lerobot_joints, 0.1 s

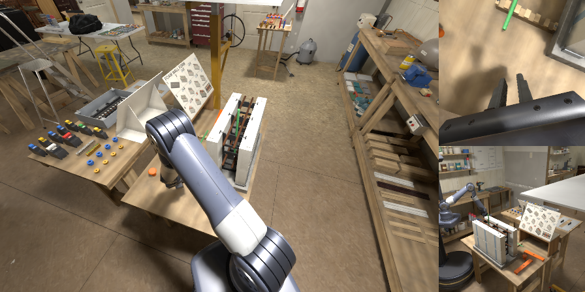R joints -24 65 88 -55 21 75, 541 140 114, 34 -17 -92, -3 -99 17, 21. Torso joints 574. Base. Head -20 47. Camera 16 125 920, 64 -24 -73, -35 -94 0
{"j1.pos": -23.7, "j2.pos": 64.5, "j3.pos": 88.4, "j4.pos": -55.3, "j5.pos": 20.9, "j6.pos": 75.0, "grip.pos": 19, "t1.pos": 574.3, "forward.pos": 0.0, "left.pos": 0.0, "turn_left.pos": 0.0, "pan.pos": -20.4, "tilt.pos": 46.9}

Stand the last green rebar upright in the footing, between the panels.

{"j1.pos": -23.8, "j2.pos": 64.6, "j3.pos": 88.4, "j4.pos": -55.5, "j5.pos": 20.8, "j6.pos": 75.3, "grip.pos": 19, "t1.pos": 574.3, "forward.pos": 8.9, "left.pos": 47.1, "turn_left.pos": -4.7, "pan.pos": -20.4, "tilt.pos": 46.9}
